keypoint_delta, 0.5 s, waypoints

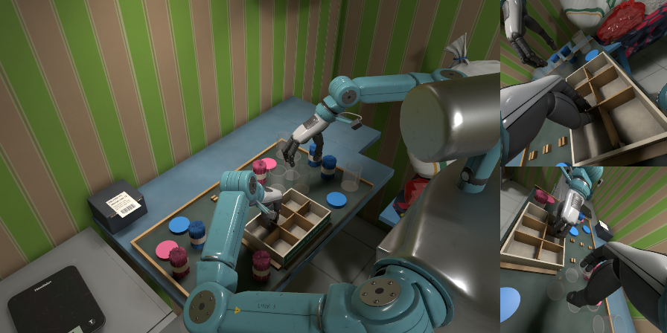R 142 687 853, -1 100 0, -96 -1 -27, 58, tips 15 10 124, 22 84 125, 4 84 125. L 42 767 686, 4 100 -6, -55 -3 -84, 6, tips 14 -35 125, 21 -53 126, 4 -58 124. Base. Camera 824, -1 64 77, 100 2 0

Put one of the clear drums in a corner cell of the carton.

R500500500497499522505500480t500500500i500500500m500500500 L450424489483499459514501548t501522500i500473499m500477501 B500500500
